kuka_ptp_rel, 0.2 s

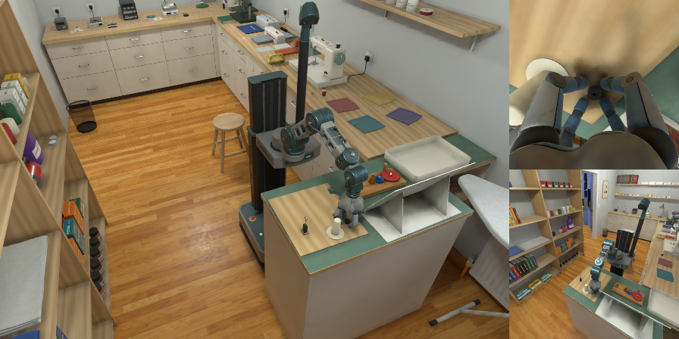R joints 9 -13 37 84 0 59 -75, 674 10 908, 0 0 -100, 18 98 1, 38, tips 0 -28 158, 28 0 157, 0 28 157, -29 0 158. Torso joints 588. Base. Camera 1497 -742 2070, -72 28 -63, 39 92 -3

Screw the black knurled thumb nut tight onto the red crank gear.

GRIP(27.0)
SET_thumb({thumb_x 0.0, thumb_y 6.2, thumb_z -0.1})
SET_index({index_x -4.8, index_y 0.0, index_z 0.2})
SET_middle({middle_x 0.0, middle_y -4.7, middle_z -0.6})
SET_ring({ring_x 5.4, ring_y 0.0, ring_z -0.1})
